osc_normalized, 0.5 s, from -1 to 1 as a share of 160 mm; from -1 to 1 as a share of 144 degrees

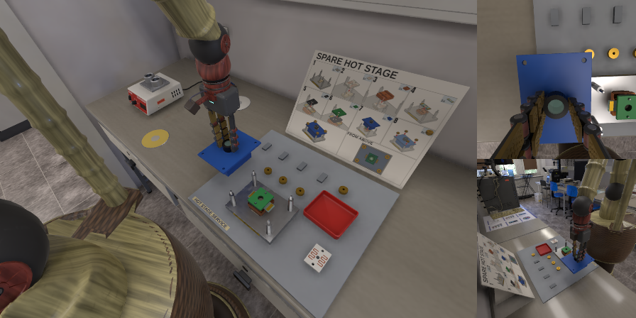R 133 462 157, 1 0 -100, 87 -50 0, 36. Base. Camera 335 0 615, -25 64 -73, 96 25 -10

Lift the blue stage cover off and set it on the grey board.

[-0.015, 0.014, -0.371, 0.000, 0.000, 0.000, 0.55, 0.000, 0.000, 0.000]
